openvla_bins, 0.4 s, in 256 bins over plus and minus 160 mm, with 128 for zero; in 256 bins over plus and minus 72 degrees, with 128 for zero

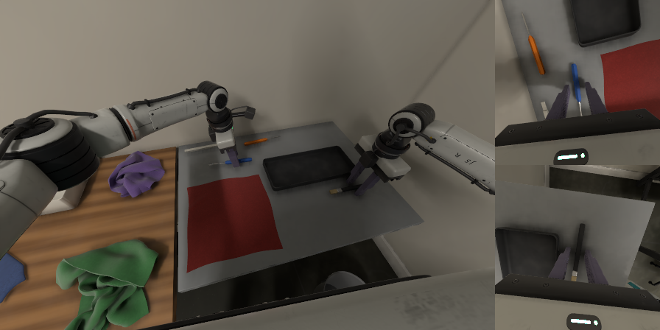R 354 69 581, 0 64 77, 21 75 -63, 36. L -45 -23 641, 16 55 82, 17 81 -57, 39. Base. Head -9 50. Camera 1302, 0 -64 -77

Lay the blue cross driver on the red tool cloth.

129 121 120 128 128 129 0 129 132 133 128 129 129 0 128 128 128 128 128
